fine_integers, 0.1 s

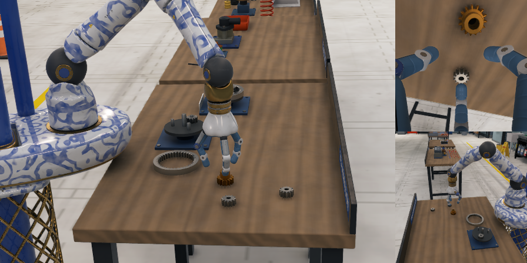R 381 -339 82, -1 1 -100, 77 -63 -1, 66, tips 0 -41 147, 36 21 146, -35 21 147. Base. Camera -162 -1794 821, 29 88 -38, 94 -34 -6
38063,-33851,8198,-28290,-13413,18,6586,0,-4084,14663,3560,2063,14625,-3515,2073,14658,0,0,0

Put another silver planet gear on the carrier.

37405,-38681,7373,-28462,-13041,16,6649,0,-4118,14681,3534,1997,14622,-3529,2071,14652,14,3,-1
